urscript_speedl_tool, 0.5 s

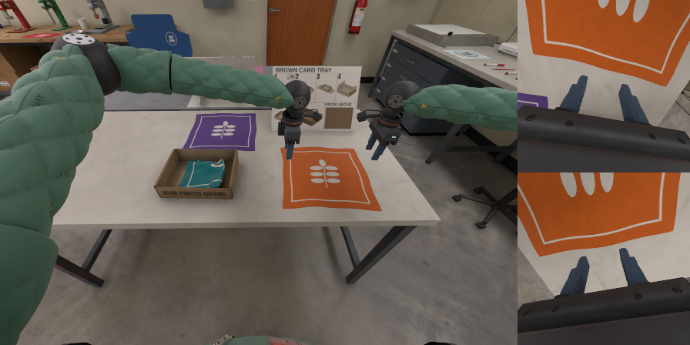R 416 473 569, 0 100 0, 2 0 100, 48. L 108 473 578, 0 100 0, -2 0 -100, 50. Base. Head 0 45. Camera 590, 0 71 70, 100 0 0

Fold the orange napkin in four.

speedl(in_tool([-0.012, -0.007, 0.136, 0.01, 0.00, 0.02]), a=5) # right
rq_move(152) # right
speedl(in_tool([0.011, 0.005, 0.134, -0.01, 0.01, 0.02]), a=5) # left
rq_move(158) # left
set_base([0.000, 0.000, 0.000])
set_head([0.00, 0.00])
